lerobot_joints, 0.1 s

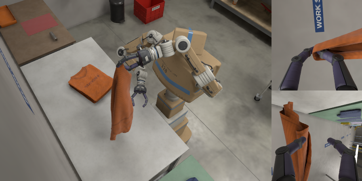R joints 44 38 -101 130 37 -38 -58, 358 -11 238, 65 72 -26, -74 67 0, 56, tips 0 -36 146, 0 36 146. L joints 143 4 -75 55 -72 -17 128, 533 41 810, 94 -28 -17, -17 5 -98, 0, tips 0 4 145, 0 -7 148. Torso joints 586. Base. Camera 888 606 1558, -36 -45 -82, -80 60 3
{"right_j1.pos": 43.6, "right_j2.pos": 38.0, "right_j3.pos": -101.0, "right_j4.pos": 130.0, "right_j5.pos": 36.7, "right_j6.pos": -37.5, "right_j7.pos": -58.1, "right_grip.pos": 44, "right_thumb_x.pos": 0.0, "right_thumb_y.pos": -36.2, "right_thumb_z.pos": 146.2, "right_index_x.pos": 0.0, "right_index_y.pos": 36.0, "right_index_z.pos": 146.5, "left_j1.pos": 143.3, "left_j2.pos": 4.1, "left_j3.pos": -74.9, "left_j4.pos": 55.2, "left_j5.pos": -71.7, "left_j6.pos": -16.9, "left_j7.pos": 127.9, "left_grip.pos": 0, "left_thumb_x.pos": 0.0, "left_thumb_y.pos": 3.6, "left_thumb_z.pos": 145.0, "left_index_x.pos": 0.0, "left_index_y.pos": -6.9, "left_index_z.pos": 148.0, "t1.pos": 586.0, "forward.pos": 0.0, "left.pos": 0.0, "turn_left.pos": 0.0}

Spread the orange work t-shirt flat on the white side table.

{"right_j1.pos": 43.5, "right_j2.pos": 38.0, "right_j3.pos": -101.0, "right_j4.pos": 130.0, "right_j5.pos": 36.7, "right_j6.pos": -37.5, "right_j7.pos": -58.2, "right_grip.pos": 44, "right_thumb_x.pos": 0.0, "right_thumb_y.pos": -36.2, "right_thumb_z.pos": 146.3, "right_index_x.pos": 0.0, "right_index_y.pos": 35.8, "right_index_z.pos": 146.4, "left_j1.pos": 143.3, "left_j2.pos": 4.1, "left_j3.pos": -74.9, "left_j4.pos": 55.2, "left_j5.pos": -71.7, "left_j6.pos": -17.0, "left_j7.pos": 127.9, "left_grip.pos": 0, "left_thumb_x.pos": 0.0, "left_thumb_y.pos": -27.1, "left_thumb_z.pos": 122.8, "left_index_x.pos": 0.0, "left_index_y.pos": 40.4, "left_index_z.pos": 108.5, "t1.pos": 586.0, "forward.pos": 0.0, "left.pos": 0.0, "turn_left.pos": 0.0}
